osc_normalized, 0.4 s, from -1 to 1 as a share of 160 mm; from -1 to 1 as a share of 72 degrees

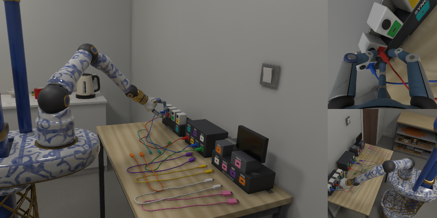R 665 331 94, 82 0 -57, -57 0 -82, 30, tips 0 -21 145, 21 12 146, -21 12 147. Base. Camera 59 -1050 547, 38 88 -27, 92 -39 4

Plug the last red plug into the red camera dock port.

[-0.126, 0.010, 0.013, 0.002, -0.059, -0.001, 0.52, 0.000, 0.013, -0.001, 0.000, 0.000, 0.000, 0.000, 0.000, 0.000, 0.000, 0.000, 0.000]
